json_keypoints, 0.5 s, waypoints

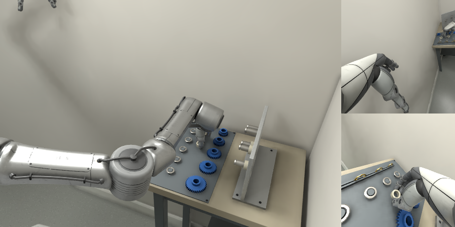R 795 -191 18, 0 0 -100, 55 84 0, 21, tips 16 32 134, 26 70 135, 7 69 135, -11 44 64. L 396 405 450, 0 0 -100, -100 0 0, 104, tips 9 10 133, 25 -112 135, 6 -113 135, -11 -113 131. Base. Camera 280 -862 758, 40 71 -58, 87 -49 0
{"right": {"points": [795.3, -190.4, 137.6, 783.9, -207.9, 17.7, 806.5, -173.5, 17.6], "thumb": [15.6, 32.4, 133.6], "index": [25.6, 70.3, 135.4], "middle": [7.0, 69.2, 134.6], "ring": [-10.8, 44.1, 63.9]}, "left": {"points": [396.4, 405.0, 570.3, 334.2, 404.7, 450.5, 457.9, 404.8, 450.1], "thumb": [8.8, 10.0, 133.1], "index": [24.9, -112.4, 134.9], "middle": [6.5, -112.6, 135.3], "ring": [-11.4, -113.3, 131.3]}, "base": [0.0, 0.0, 0.000]}

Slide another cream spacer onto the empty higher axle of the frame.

{"right": {"points": [790.0, -166.4, 166.6, 795.6, -210.8, 54.5, 808.1, -188.3, 49.3], "thumb": [17.0, 52.1, 127.2], "index": [23.8, 58.7, 132.1], "middle": [6.6, 60.4, 131.0], "ring": [-10.8, 46.2, 60.3]}, "left": {"points": [396.8, 404.6, 570.2, 334.6, 404.4, 450.4, 458.3, 404.4, 450.0], "thumb": [8.8, 9.9, 133.1]}, "base": [0.2, 0.0, 0.001]}
